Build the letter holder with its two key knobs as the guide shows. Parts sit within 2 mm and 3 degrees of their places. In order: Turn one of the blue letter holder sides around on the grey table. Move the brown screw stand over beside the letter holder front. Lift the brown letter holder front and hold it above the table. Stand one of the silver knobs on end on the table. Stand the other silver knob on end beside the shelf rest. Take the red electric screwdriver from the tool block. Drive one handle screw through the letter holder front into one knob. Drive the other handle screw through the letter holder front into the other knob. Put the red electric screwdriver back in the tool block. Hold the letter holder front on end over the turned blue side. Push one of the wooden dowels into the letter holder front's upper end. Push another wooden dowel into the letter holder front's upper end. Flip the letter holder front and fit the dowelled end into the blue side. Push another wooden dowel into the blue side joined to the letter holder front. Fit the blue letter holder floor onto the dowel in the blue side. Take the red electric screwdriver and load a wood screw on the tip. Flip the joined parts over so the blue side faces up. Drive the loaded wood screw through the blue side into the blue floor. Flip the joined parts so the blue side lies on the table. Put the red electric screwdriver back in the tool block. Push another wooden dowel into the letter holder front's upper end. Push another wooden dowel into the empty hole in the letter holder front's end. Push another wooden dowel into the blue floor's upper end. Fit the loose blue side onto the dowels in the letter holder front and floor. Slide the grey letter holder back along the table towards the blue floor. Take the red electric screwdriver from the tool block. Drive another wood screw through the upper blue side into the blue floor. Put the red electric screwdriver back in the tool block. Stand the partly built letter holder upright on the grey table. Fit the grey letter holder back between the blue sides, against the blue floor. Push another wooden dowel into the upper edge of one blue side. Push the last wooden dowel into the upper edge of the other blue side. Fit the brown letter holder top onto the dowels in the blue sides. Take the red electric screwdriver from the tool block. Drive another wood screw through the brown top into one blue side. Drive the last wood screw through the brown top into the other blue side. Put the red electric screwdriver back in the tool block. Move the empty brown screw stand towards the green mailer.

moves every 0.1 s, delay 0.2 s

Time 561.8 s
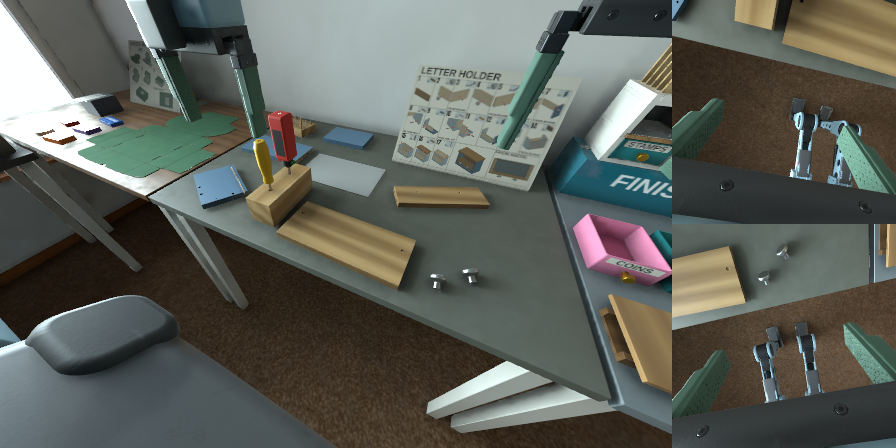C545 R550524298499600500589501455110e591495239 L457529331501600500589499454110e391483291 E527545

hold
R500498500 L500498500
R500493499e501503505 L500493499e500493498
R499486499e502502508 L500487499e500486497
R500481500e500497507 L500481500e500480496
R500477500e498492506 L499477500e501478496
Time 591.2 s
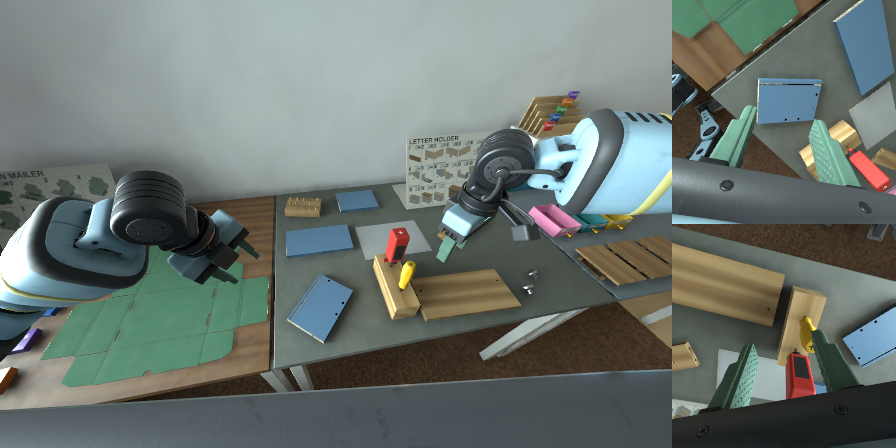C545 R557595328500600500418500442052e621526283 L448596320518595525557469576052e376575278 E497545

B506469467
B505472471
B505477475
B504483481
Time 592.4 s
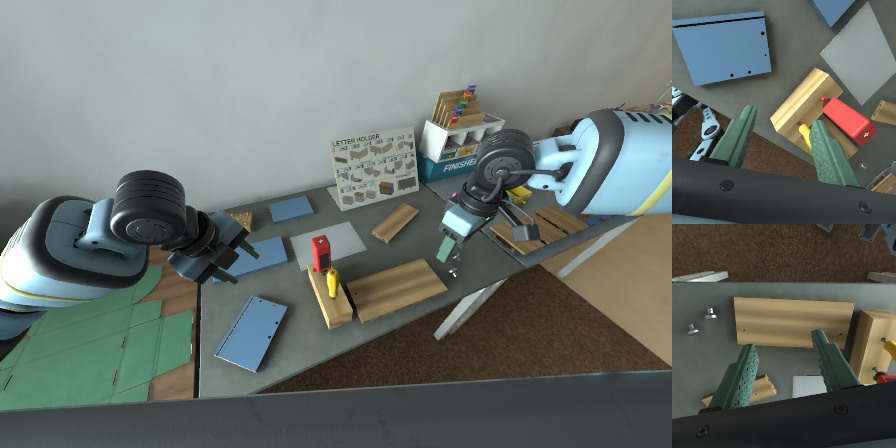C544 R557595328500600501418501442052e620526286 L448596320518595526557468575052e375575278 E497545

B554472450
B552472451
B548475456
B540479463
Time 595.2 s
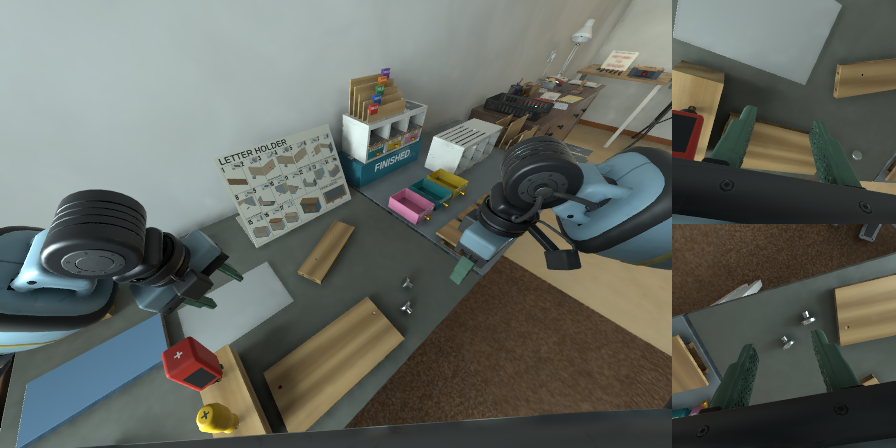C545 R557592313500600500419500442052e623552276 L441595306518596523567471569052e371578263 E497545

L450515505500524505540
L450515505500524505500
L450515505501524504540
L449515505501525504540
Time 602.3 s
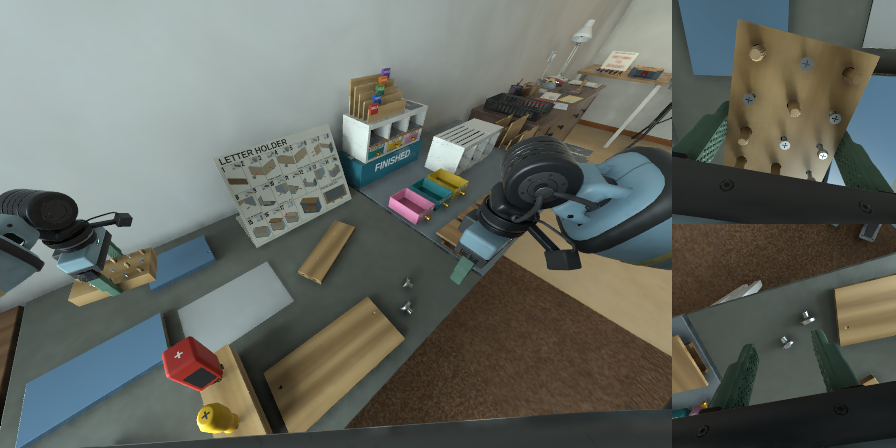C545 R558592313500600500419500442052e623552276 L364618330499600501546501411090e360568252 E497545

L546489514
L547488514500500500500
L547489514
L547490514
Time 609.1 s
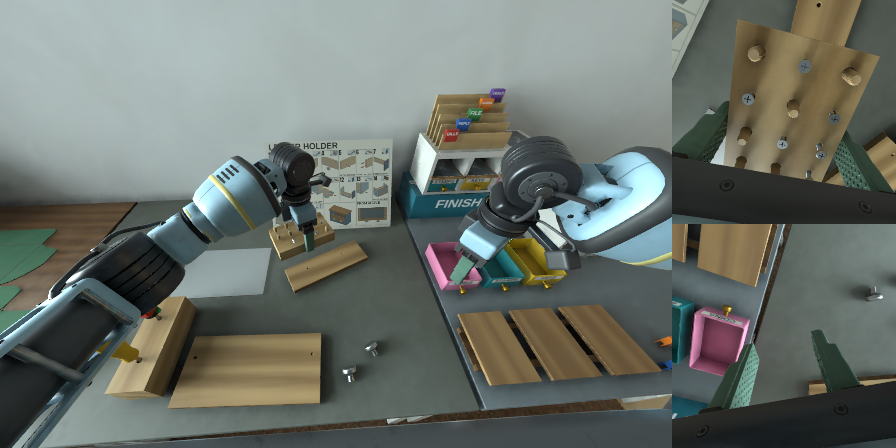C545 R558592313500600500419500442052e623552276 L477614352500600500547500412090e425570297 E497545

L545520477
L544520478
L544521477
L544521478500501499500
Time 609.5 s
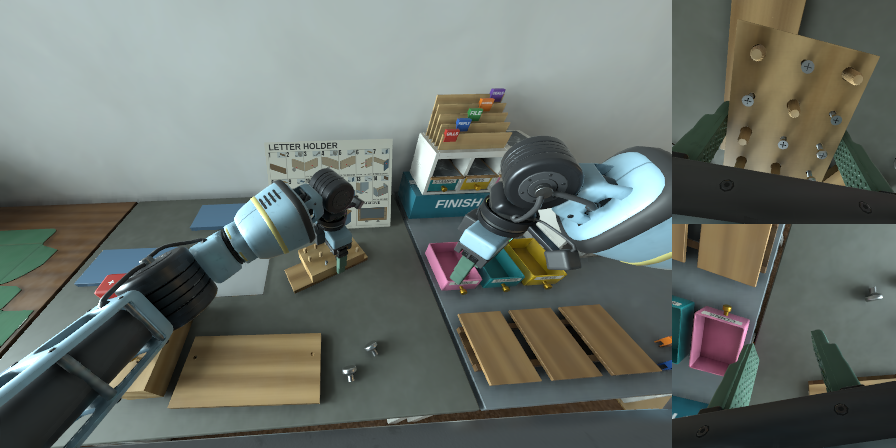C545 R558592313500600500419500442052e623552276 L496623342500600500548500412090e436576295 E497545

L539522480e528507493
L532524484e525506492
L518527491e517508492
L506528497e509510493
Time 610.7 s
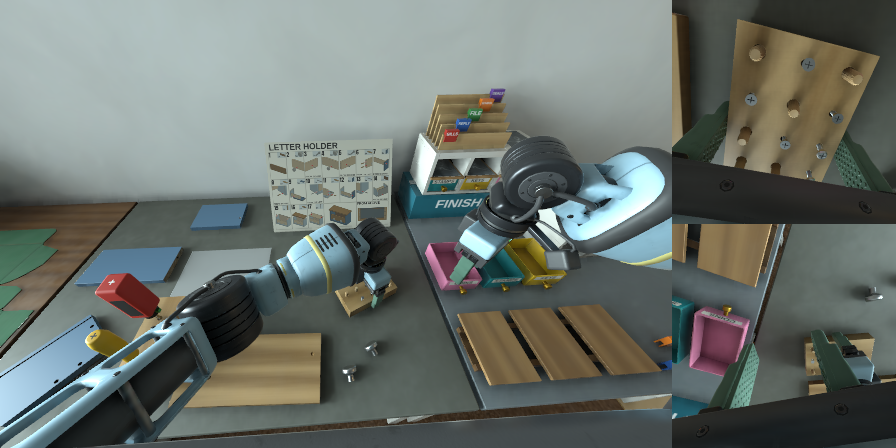C545 R558592313500600500419500442052e623552276 L515644333500600500547500412090e452583289 E497545

hold
hold
hold
hold
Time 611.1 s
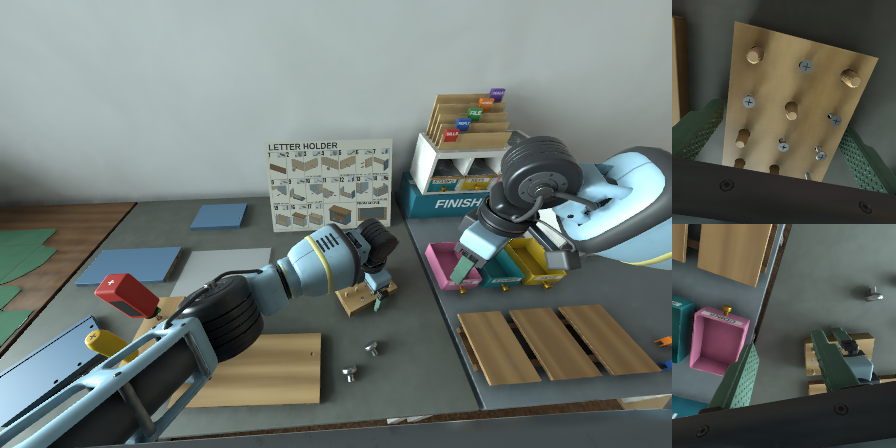C545 R558592313500600500419500442052e623552276 L515644333500600500547500412110e452583289 E497545

hold
hold
hold
hold
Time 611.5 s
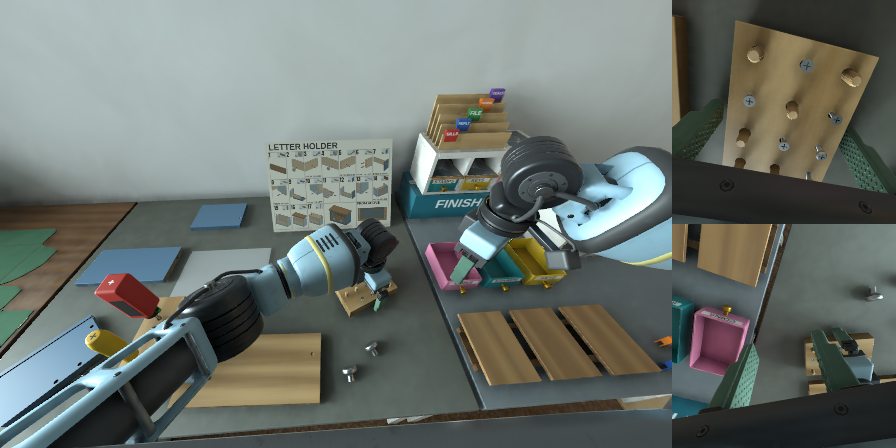C545 R558592313500600500419500442052e623552276 L515644333500600500547500412110e452583289 E497545

hold
L500487500
L500474500
L501466500
L500464500
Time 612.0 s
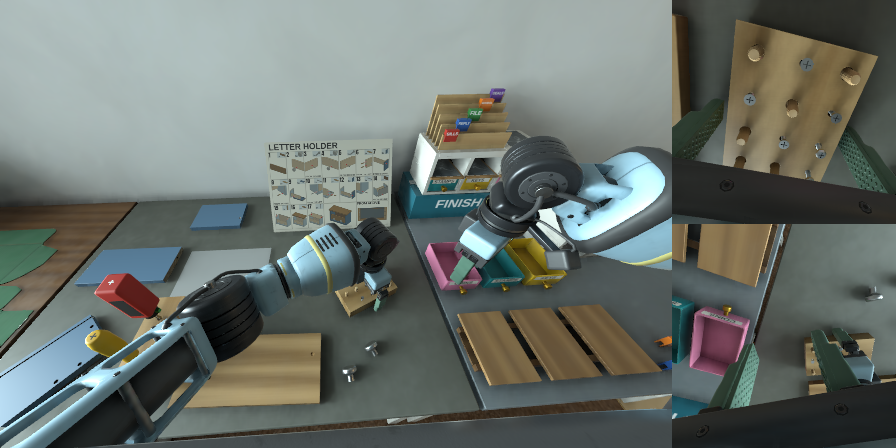C545 R558592313500600500419500442052e623552276 L515640333500600500547500412110e451582290 E497545

L497458500501499498500
L493454500503499497500
L489451499504499496500e478486510
R498501501500499500500 L488449499504498496500e477482510
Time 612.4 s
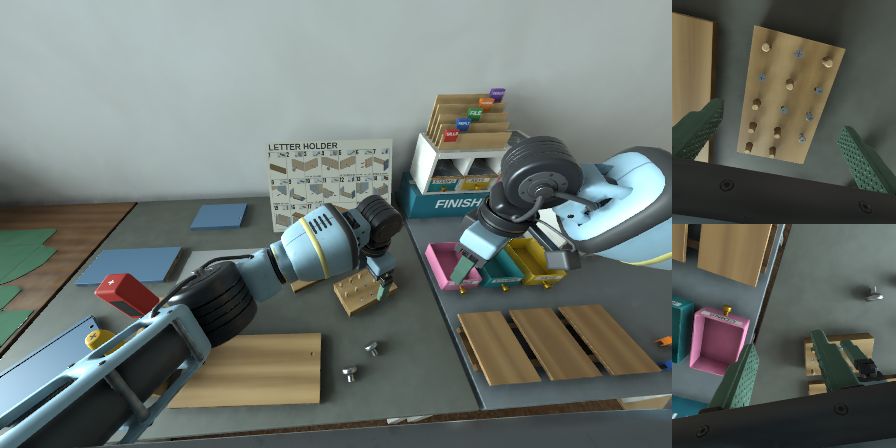C545 R557592313500600500419500442052e623552276 L514623333502600502548500412110e446577293 E497545

R490506508500493500500 L487448500504498495500e475474512
R480513516500486500500 L487449499504498495500e472466513
R470518523500479500500 L486450500504498495500e471462511
R464521528500475500540 L483450499505498494500e471466507
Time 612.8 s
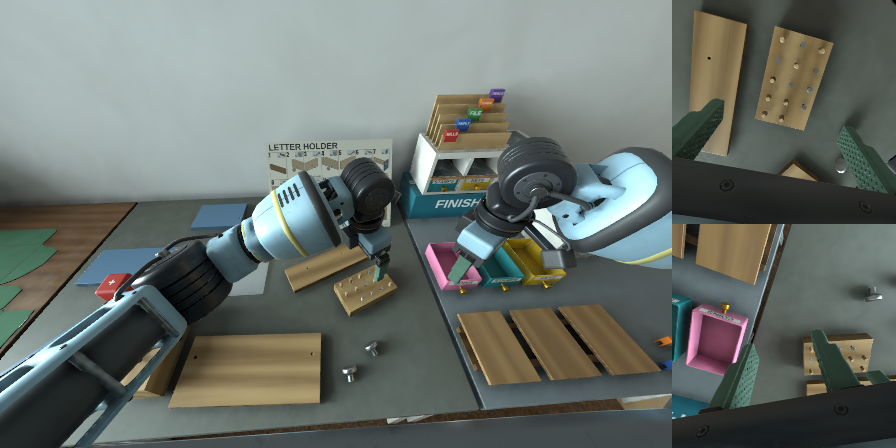C545 R555594316500600500423500436052e619554281 L509601333509599509550503413110e435566299 E497545

R463522530500474500540 L477454498508497491500e463480501
R463522529500474500540 L469461498511496488500e453495496
R462522529501473500532 L460473498514495485500e441509488
R462522529501473500500 L454483497516494482500e433519477
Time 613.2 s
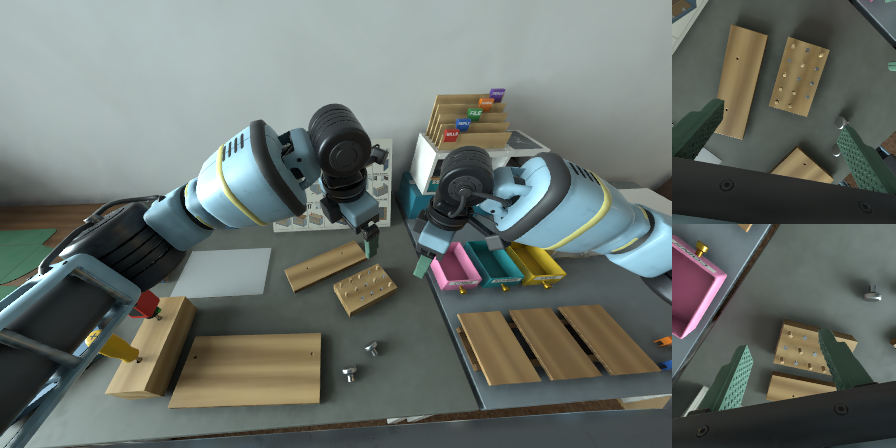C545 R540603328500600499451499413079e604559292 L501580332520596520554506416110e419557300 E497545

R462522530501474500500 L451490497516493481500
R462522530501474500500 L450495496517493481500
R463523529500473500500 L450496496517494481500
R463522529500473500500 L450494496518494481500
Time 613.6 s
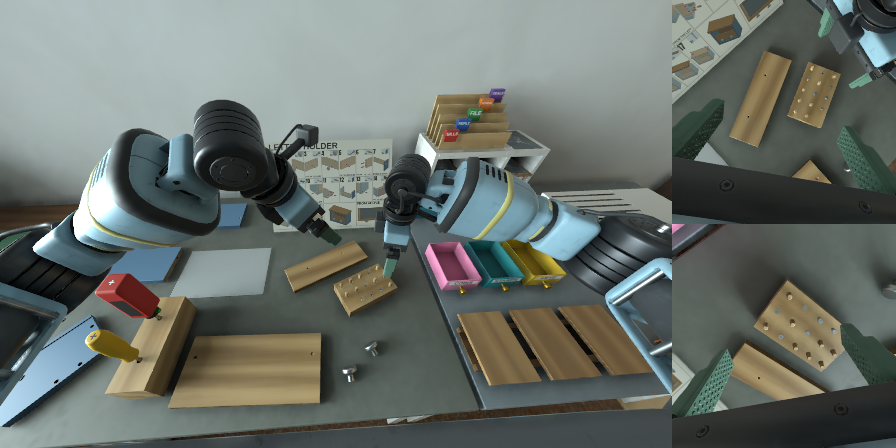C545 R524613341500600500489500401104e586562301 L481573331540580544564510424110e389567286 E497545

R463522530501474500500 L449493496518493481500
R464521529501475500500 L449492495517493481500
R471517523501479501500 L451490495516493482500
R478513517501484501500 L453489496516494483500e463476427
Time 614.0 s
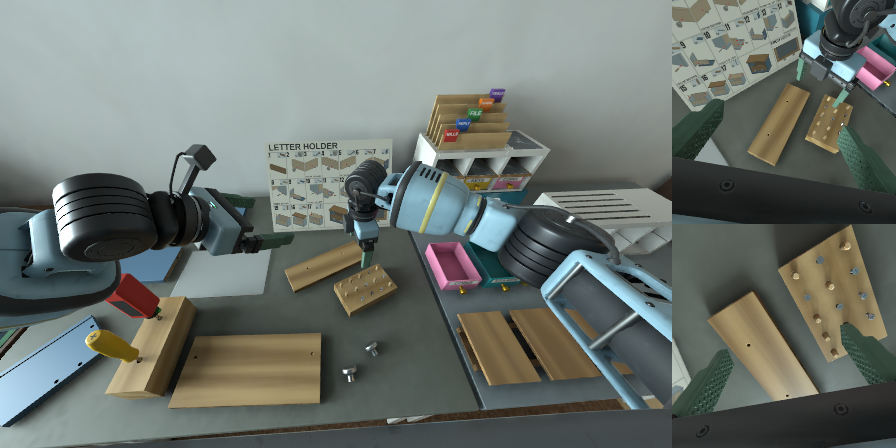C545 R508623353501600500528499404104e564563305 L458570329553551567574510434110e364574255 E497545

R488508511500491500500 L464489496513496486500e474470444
R495503505500497500500 L475489496509497491500
L482489498507497493500
L483489499506498493500
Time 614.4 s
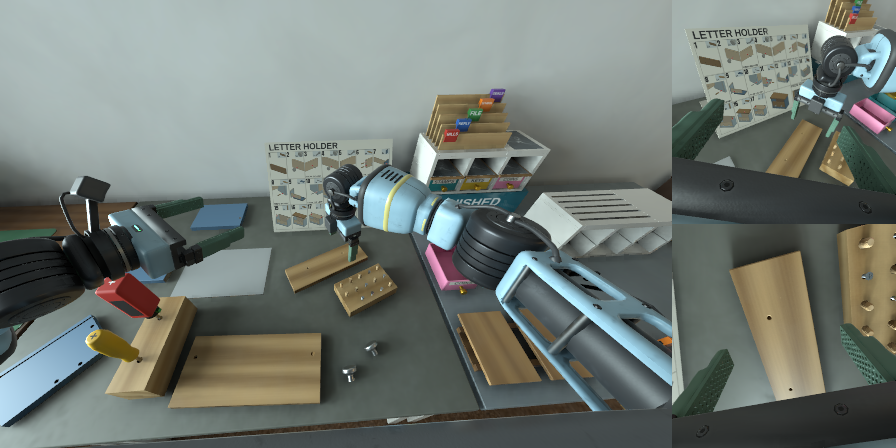C545 R500627360500600499547499412104e552564305 L440565327556524579581505441110e352563231 E497545

L482489499506498493500
L482489499506498494500
L484489498505498495500
L484488498505498494500
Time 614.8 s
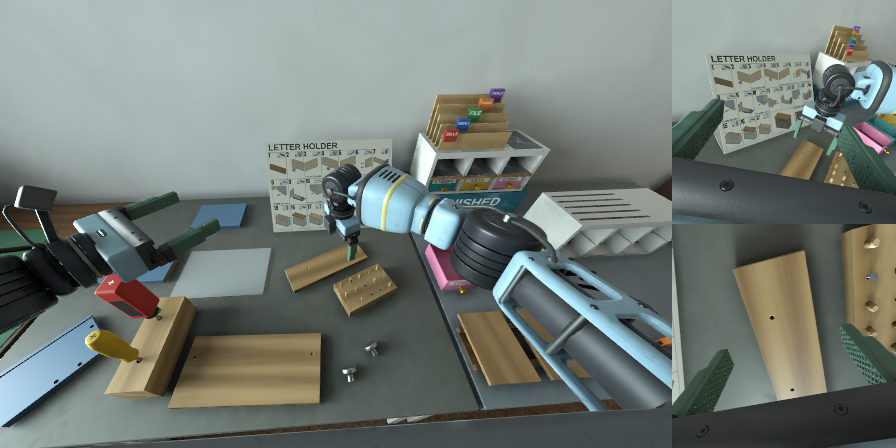C545 R499627360500600500547500412104e553564305 L433561326555512582583503444110e350559225 E497545

L485489498505497494500
L490493499
L496497500
hold
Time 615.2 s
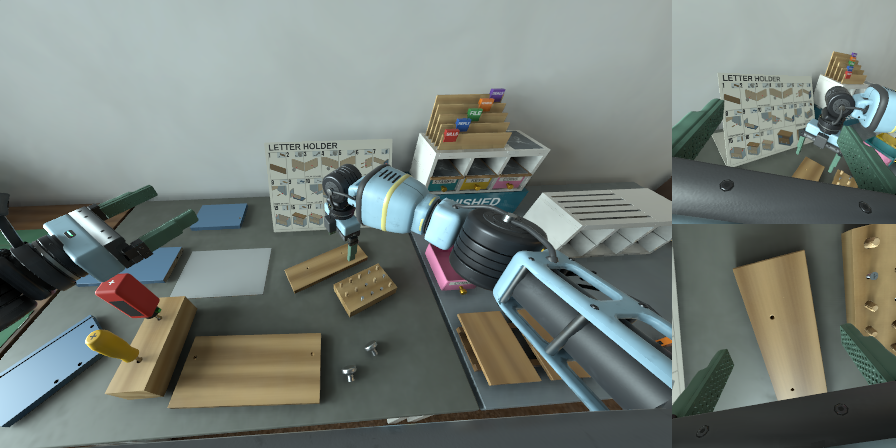C545 R499628360500600500547500412104e553564305 L427556325553501585585500447110e351562218 E497545

hold
R500512500500500500495
R499524500500499500492
R499531499
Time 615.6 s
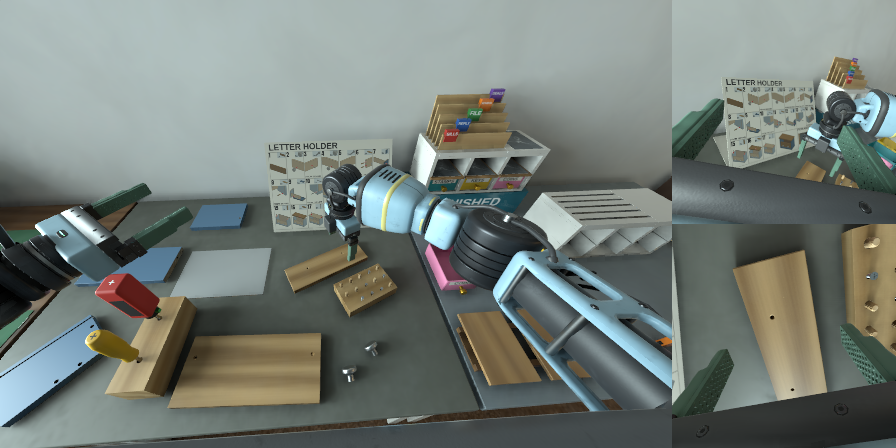C545 R499628360500600500547500412104e552564305 L426555325553500585585500447110e351562217 E497545

R499531500
R500528500
R500520500
R500510500
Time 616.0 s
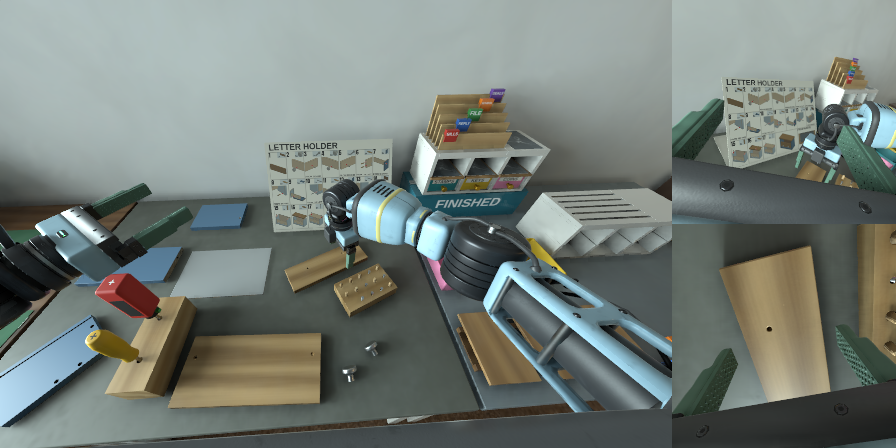C545 R499641360500600500547500412096e548570303 L426555325553500585585500447110e351562217 E497545

R500503500
hold
hold
R500500500500500500460
R500500500500500500460
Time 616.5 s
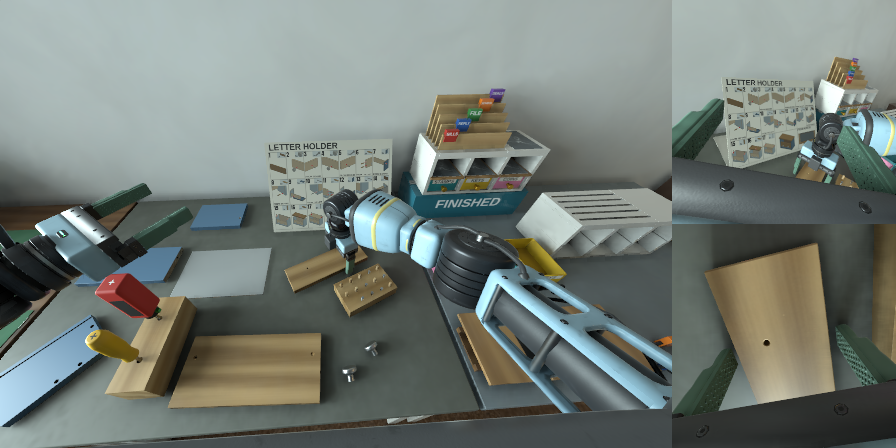C545 R499645360500600500548500412096e547571302 L426555325553500585585500447110e351562217 E497545

R500500500500500500460
R500500500500500500460
R500500500500500500490
R500500500500500500490
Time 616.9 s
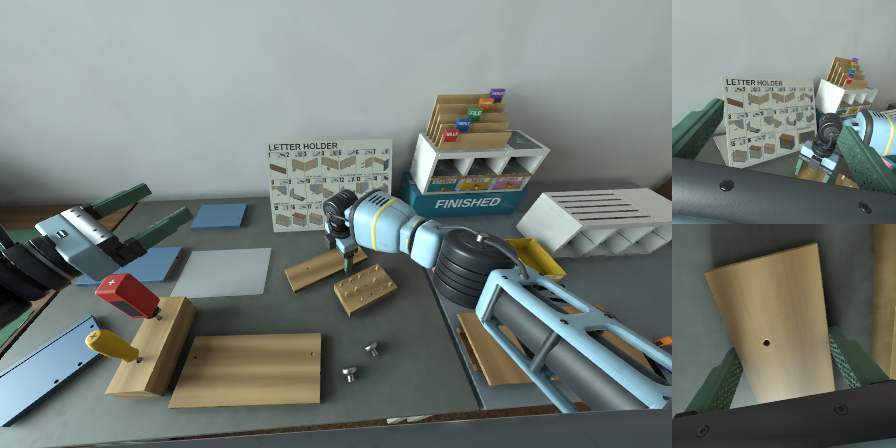C545 R499645360500600500548500412080e547571302 L426555325553500585585500447110e351562217 E497545

R500500500500500500490
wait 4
L502503507499500498500
L505507515499499496500
L506508519498498495500
L511513525496498492500e514538527
L518517530494497487460e525553534
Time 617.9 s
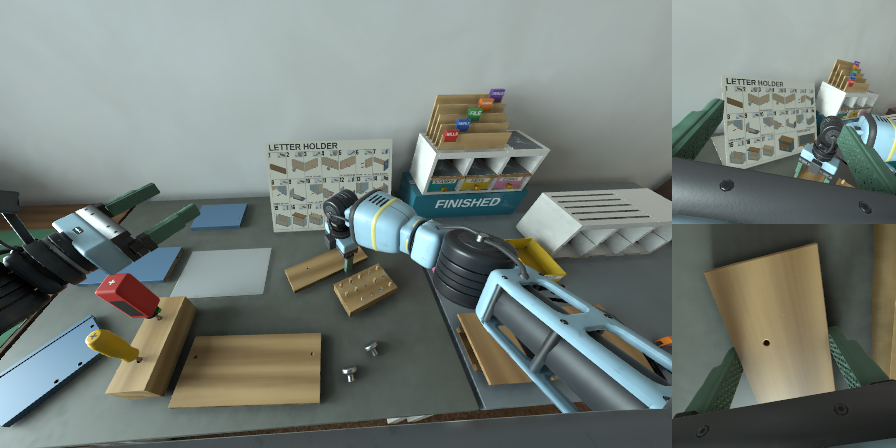C545 R499645360500600500548500412080e547571302 L427558331551499586586495449110e352568223 E497545

L529519523492496481460e537565531
L537518509489494477460e550571520
R500500500 L540516498488493474460e563572511
R500499500 L539511493488493473468
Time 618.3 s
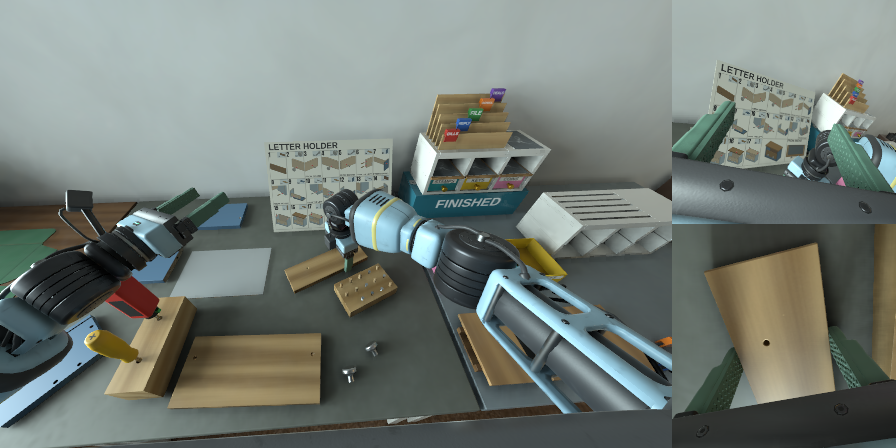C545 R499645360500600500548500412080e547571302 L439566339546497589583466456076e368594235 E497545

R500490500 L539509490488493473500
R500479500 L539508488489493474500
R497470494500505504500 L532518484491495479500
R492467486499511508500 L523531479493497485500
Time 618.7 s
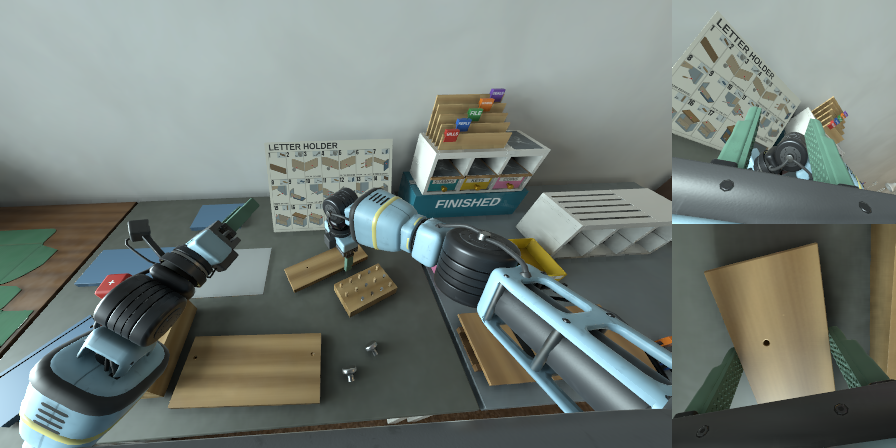C545 R499641360500600500548500412080e548570303 L456571336535497594566429473044e401619235 E497545

R488467478498517512500 L515538477496498490500
R483470473498522516500 L511541476497498493500e522506446
R482473470498524518500 L510542476498498495500
R482473469497524518500 L510542477498499495500
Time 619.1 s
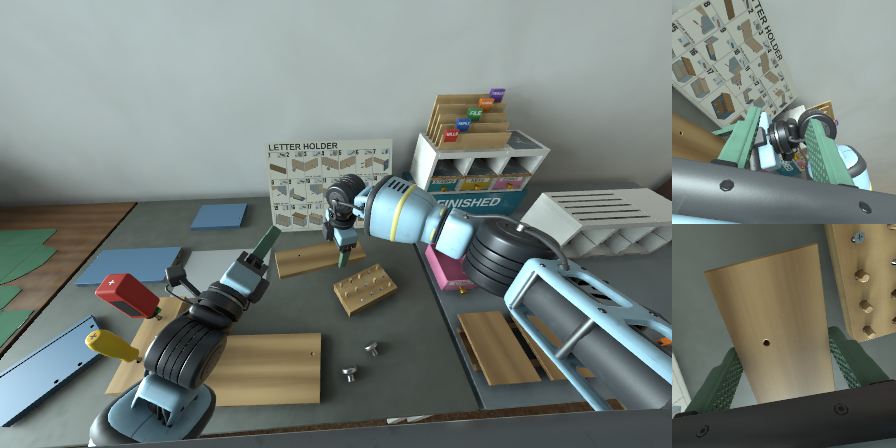C545 R494627351484599501524505403080e564568304 L464586326531499595553417482044e417626215 E497545

R483472470497524518500 L508535480498499496500
R483472472498524517500 L505527485498499497500
R485476476498521515500 L503516491
R488481481498516512500
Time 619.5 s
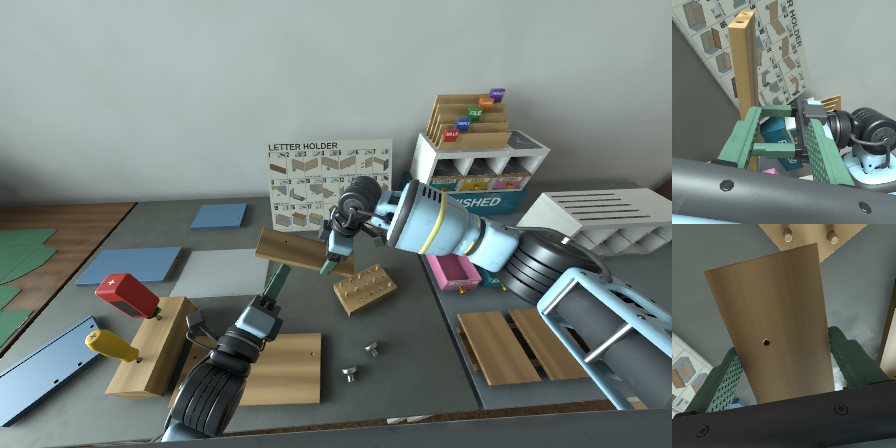C545 R487617340463592508491505400080e574571302 L467600318529500596549414485044e423625199 E497545

R493489489499509507500 L500501500
hold
hold
R500500500500500501500
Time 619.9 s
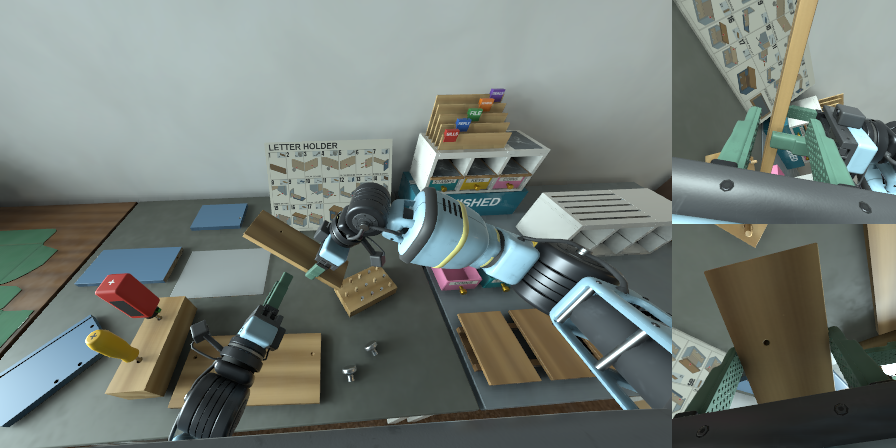C545 R483610333452587515471500404080e580574299 L467603317529500596548414486044e425624195 E497545

hold
R500499500 L500500501
L501499510500501500500
L503498522
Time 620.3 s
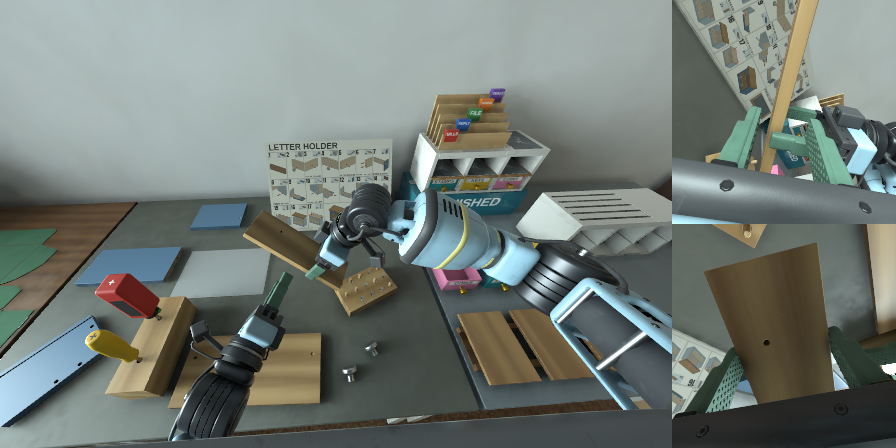C545 R483610333452586514471500404080e581575299 L467603317529500596548414486044e425624195 E497545

L505499531499502500500
L508500534
L509500533
L510500531
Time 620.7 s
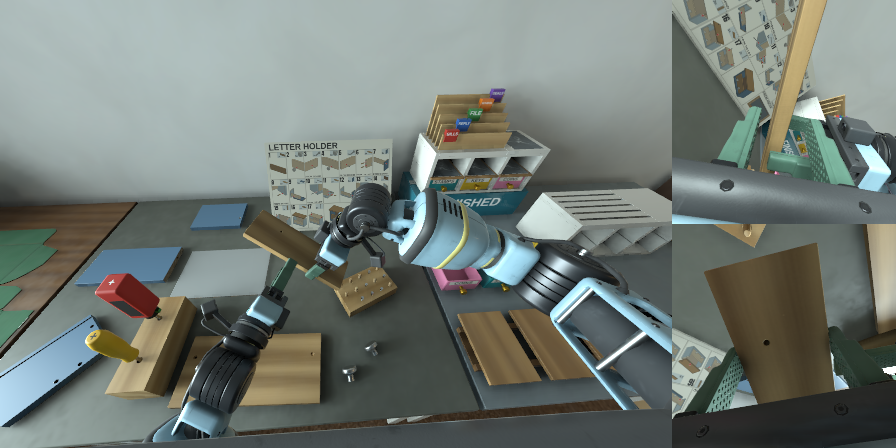C545 R483610333452586514471500404080e581574299 L469602329531501595548413485044e424626209 E497545

L509500527e505501530
L508500524e503500526
L505500515e503500516
Le502500505
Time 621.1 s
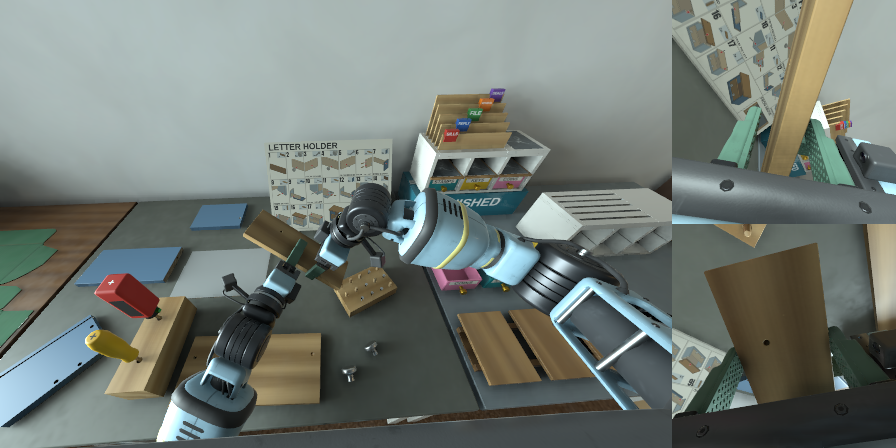C545 R483610333452586514471500404080e580574299 L473602340531501595548413485044e427627219 E497545

L500500500
hold
hold
hold
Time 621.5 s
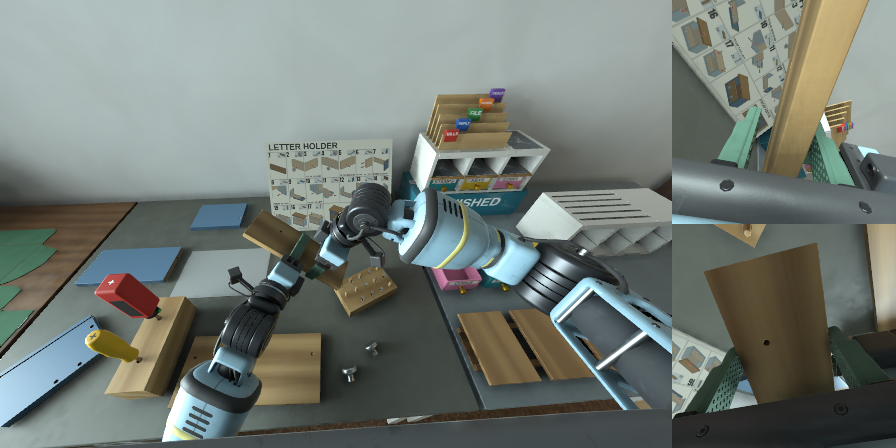C545 R483610333452586514471500404080e581574299 L474602343531501595548413485044e428627223 E497545

L500500499500500500460
L500500499500500500460
L500500500500500500463
hold
L500499500
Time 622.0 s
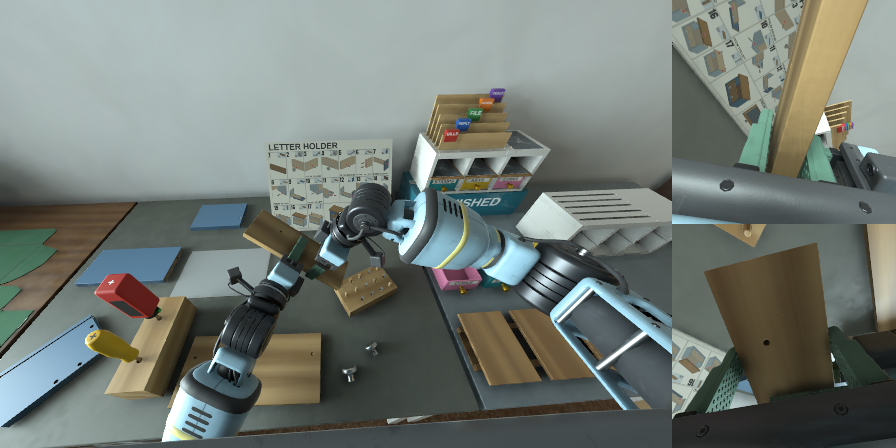C545 R483610333452586514471500404080e580574299 L474602343531501595548413485016e428627223 E497545

hold
hold
hold
R500500500500500500514
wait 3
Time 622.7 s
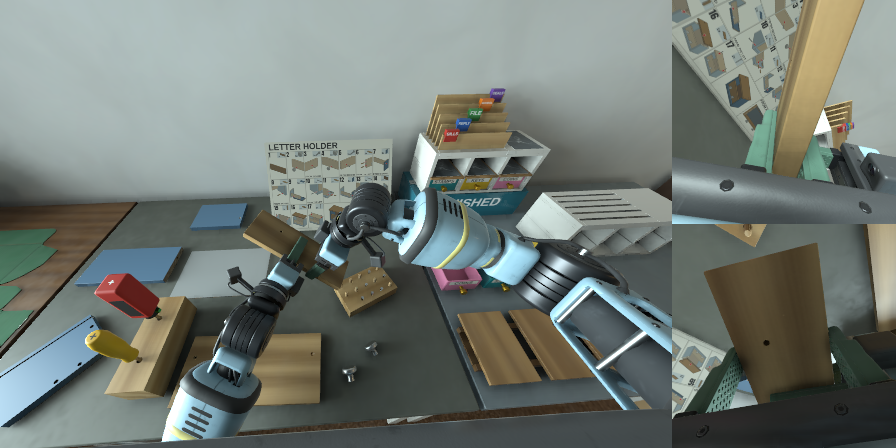C545 R483610333452587515471500404092e580574299 L474602343531501595548413485016e428627223 E497545

hold
hold
R505490498
R511480496 L500497500501500501500
R513476496 L497486499502500504500
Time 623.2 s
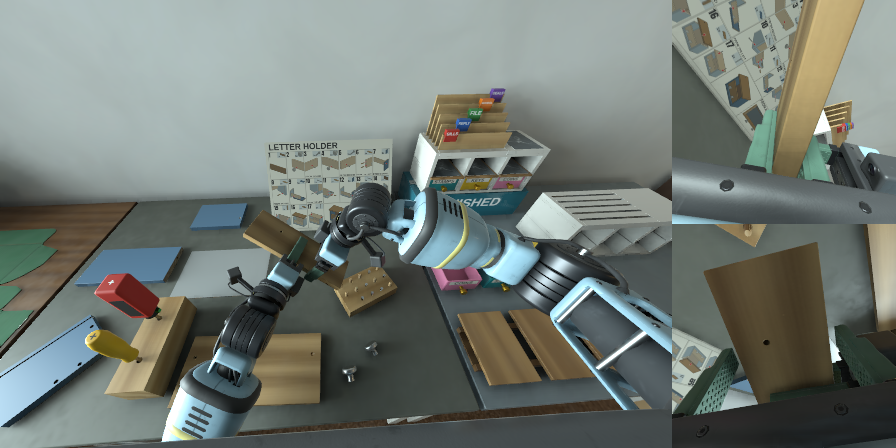C545 R484610333452587515471500404094e580574299 L474602343531501595548413485016e428627223 E497545

R512480497 L494473498503500508500
R507488498 L491460498505501511500
R502496500 L489453497507501514500
L487450496509501517500
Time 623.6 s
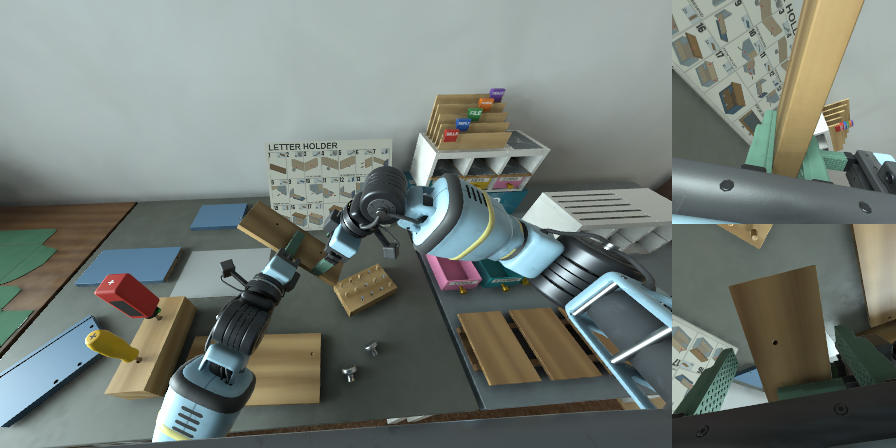C545 R489600332452586515471500404094e585570299 L472595342531500595555418482016e425627226 E497545

L485452496510501521500
L482459495512501524500
L481471494512501526500
L480482493513501527500e448475508
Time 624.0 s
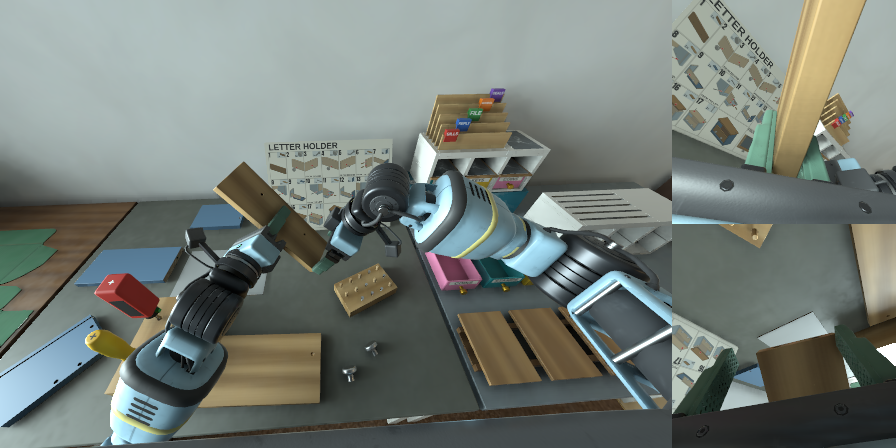C545 R489600332452586515471500404094e585570299 L465572340534496594578445470016e407620240 E497545

L480490493513501527500e449473500
L480497493513501528500e453472494
L481499493513501528500e456471491
L481500493513501527500e459470489
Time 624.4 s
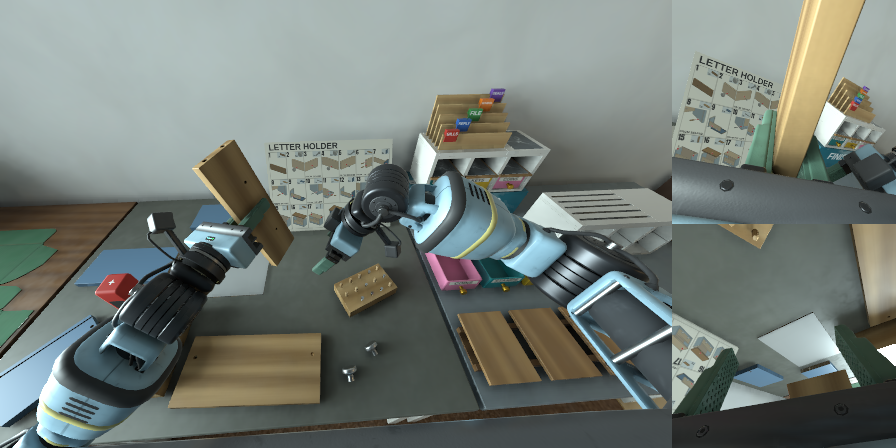C545 R489600332452587515471500404094e585570299 L456567337538492592592488462016e385609241 E497545

L480500493513501527500
L480500493513501528500
L481500493513501528500
L481500493513501528500
